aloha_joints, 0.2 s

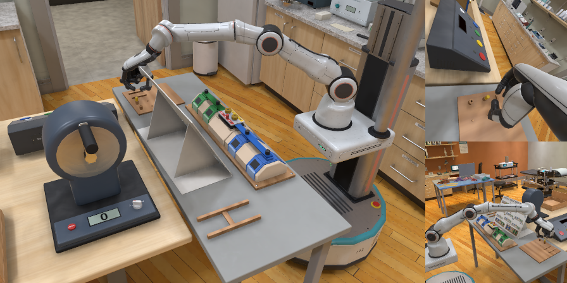R joints 29 55 40 -20 58 -8, 813 -409 65, -1 1 -100, 82 -57 -2, 6, tips 24 47 155, 25 87 157, 9 62 105, -14 57 94, -30 55 85. Torso joints 321. Base. Camera 1108 1013 825, -34 -73 -59, -91 41 2
[0.508, 0.957, 0.693, -0.345, 1.008, -0.134, 0.05, 0.024, 0.047, 0.155, 0.025, 0.087, 0.157, 0.009, 0.062, 0.105, -0.014, 0.057, 0.094, -0.030, 0.055, 0.085, 0.321, 0.000, 0.000, 0.000]

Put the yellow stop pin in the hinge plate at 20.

[0.507, 0.954, 0.708, -0.341, 0.988, -0.126, 0.05, 0.025, 0.047, 0.155, 0.025, 0.086, 0.157, 0.009, 0.062, 0.105, -0.014, 0.057, 0.093, -0.030, 0.055, 0.084, 0.321, 0.000, 0.000, 0.000]
